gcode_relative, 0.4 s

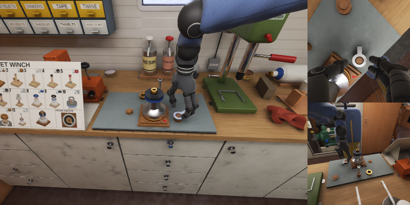R 615 -39 84, -2 -1 -100, -73 -68 2, 56, tips 0 -40 177, 15 38 178, -15 38 178. Camera 140 9 498, 77 11 -63, 14 -99 0

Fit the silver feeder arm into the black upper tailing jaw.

G91 G1 X-0.8 Y0.1 Z-3.1 A0.0 B-0.1 C-0.3 S56.1
